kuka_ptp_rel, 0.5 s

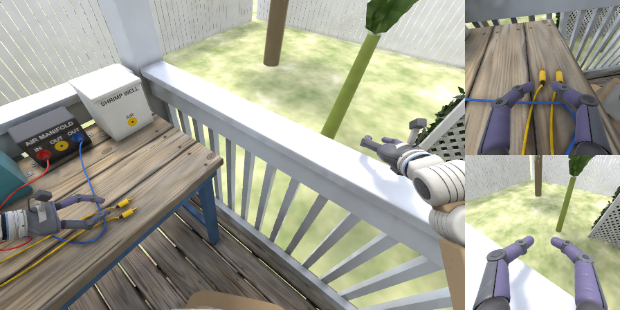R joints 15 17 -3 113 -16 -60 119, 566 -308 986, 91 0 -43, 0 -100 1, 27, tips 0 -22 146, 0 22 147. L joints -44 48 37 109 -51 14 124, 300 415 865, 65 -52 -56, -63 -78 0, 28, tips 0 22 146, 0 -22 147. Torso joints 512. Base. Head 10 48. Camera 96 15 1379, 66 11 -75, 17 -99 0

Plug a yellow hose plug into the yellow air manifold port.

R: PTP_REL {A1 0.17, A2 -0.08, A3 0.16, A4 0.11, A5 -0.36, A6 -0.26, A7 0.16}
R: GRIP(27.4)
L: PTP_REL {A1 6.66, A2 0.55, A3 -9.23, A4 -1.83, A5 3.31, A6 -4.17, A7 0.30}
L: GRIP(27.9)
SET_torso({t1 -1.3})
